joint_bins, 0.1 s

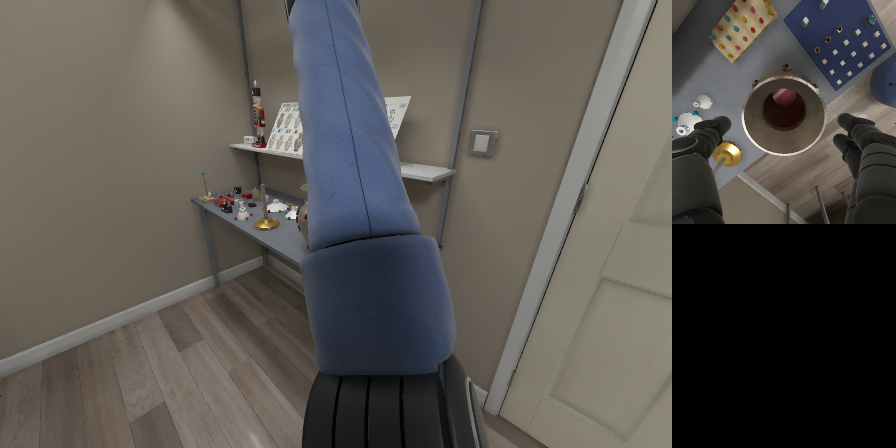R joints 158 33 116 68 22 71 24, 464 -1037 1056, 0 0 -100, -31 95 0, 141, tips 0 -82 177, 15 81 178, -15 81 178. Torso joints 430. Base. Head -72 22. Camera 82 -97 1283, 28 -88 -39, -95 -31 0

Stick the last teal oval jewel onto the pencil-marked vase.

125 124 124 131 128 126 126 228 128 132 128 128 125 128 128 124 128 128 128 128 128 128 128
